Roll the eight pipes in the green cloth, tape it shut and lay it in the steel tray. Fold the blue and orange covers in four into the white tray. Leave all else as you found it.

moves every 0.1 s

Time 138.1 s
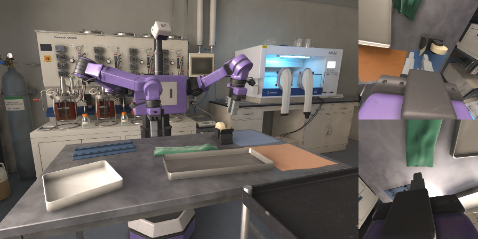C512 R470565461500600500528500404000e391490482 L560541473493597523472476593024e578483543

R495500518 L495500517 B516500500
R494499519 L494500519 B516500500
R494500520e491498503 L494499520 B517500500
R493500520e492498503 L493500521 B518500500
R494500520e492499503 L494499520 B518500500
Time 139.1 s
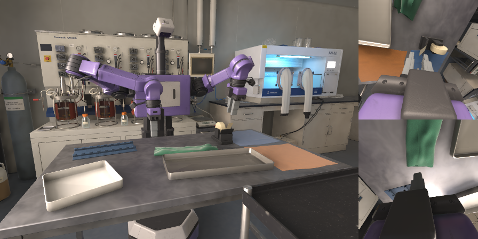C512 R470565461501600500528500404000e389488468 L560541474493597523472476593024e591482540

R494500520 L494500520 B518500500
R494500519 L494500519 B517500500
R494500519 L494500519 B516500500
R494500518 L494500518 B515500500
R495500518 L494499517 B515500500
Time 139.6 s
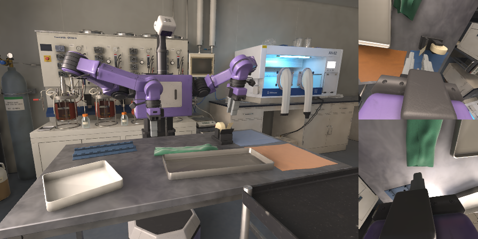C512 R470565462501600500528500404000e389486462 L560541474493597523472476593024e596483539

R495500516 L495499516 B514500500
R496500514 L496500514 B513500500
R496500513e497500501 L496500513e505505509 B512500500
R496499513e498501501 L496500513 B511500500
R496500511 L496500511 B509500500
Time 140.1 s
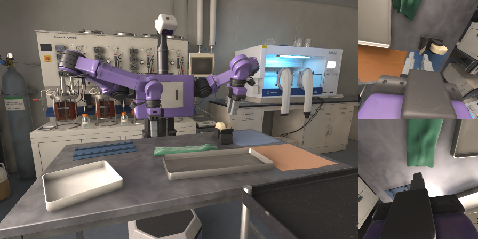C512 R470565462500600500528500404000e389485456 L560541474493597523472476593024e600484537

R497500509 L497500510 B508500500
R497500508 L497499508 B506500500
R498500507 L498499507 B505500500
R498500505 B504500500
L499500504
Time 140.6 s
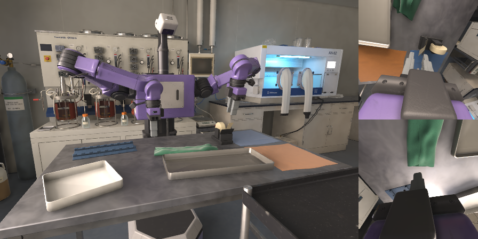C512 R469565462500600500528500404000e390485454 L560541474493597523472476593024e601485537

R500500501
R500500501
hold
hold
hold
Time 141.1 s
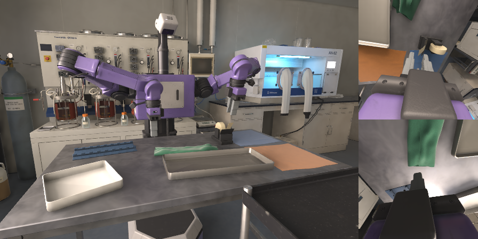C512 R469565462500600500528500404000e390485454 L560541475493597523472476593024e601485537

hold
L501502500503500501500
L501504501506500502500
L503507502510500503500
L504508502513500504500
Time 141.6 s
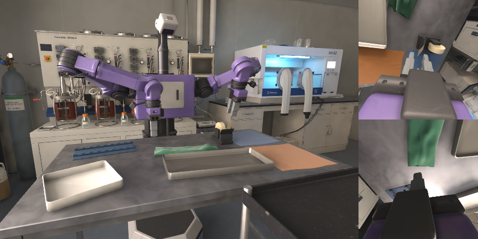C512 R469565462500600500528500404000e390485454 L560543475490595531473468591024e601484535

L505509502515500504500
L504510502516500504500
L504510503516501504500
L504510503515501505500
L504509503513500504500
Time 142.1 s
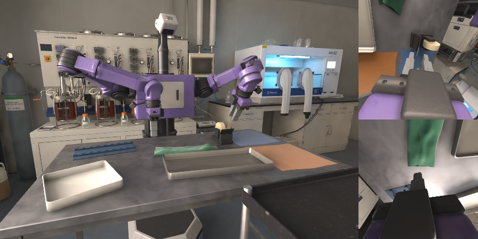C512 R469565462500600500528500404000e390485454 L562547476485584552477446581024e598483526

L503509503511500504500
L502509505508500502500
L500509506506500502500
L499509507
L498509507
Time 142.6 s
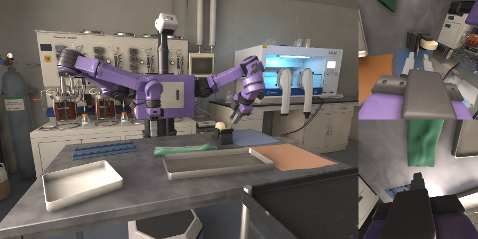C512 R469565462500600500528500404000e390485454 L563551478482578560478437575024e596484522

L498509507
L498509507e506508505
L498509507
L498509507
L498507506
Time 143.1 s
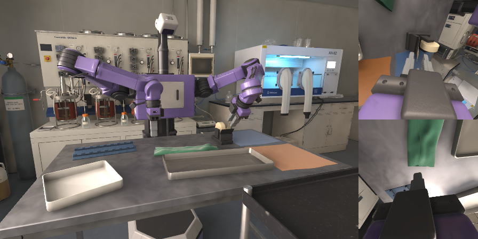C512 R469565462500600500528500404000e390485454 L562555481482578560478437575024e598487523

L498506505
hold
hold
hold
L500500500500500500477
hold
